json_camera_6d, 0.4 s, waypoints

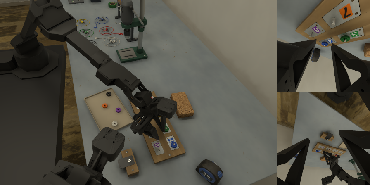R -84 218 404, 8 45 89, -89 -37 27, 66. L 73 140 619, 47 79 41, 55 -62 56, 34. Camera 612, 4 -65 -76
{"right": {"position": [-0.084, 0.218, 0.404], "rotation": [-0.450, 0.812, -0.371, -0.889, -0.371, 0.268], "gripper": 0.066}, "left": {"position": [0.073, 0.140, 0.619], "rotation": [-0.692, 0.036, 0.721, 0.551, -0.618, 0.560], "gripper": 0.034}}

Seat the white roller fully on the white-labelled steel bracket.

{"right": {"position": [-0.084, 0.218, 0.404], "rotation": [-0.449, 0.813, -0.370, -0.890, -0.369, 0.267], "gripper": 0.066}, "left": {"position": [-0.047, 0.102, 0.641], "rotation": [-0.737, -0.129, 0.664, 0.593, -0.596, 0.541], "gripper": 0.034}}
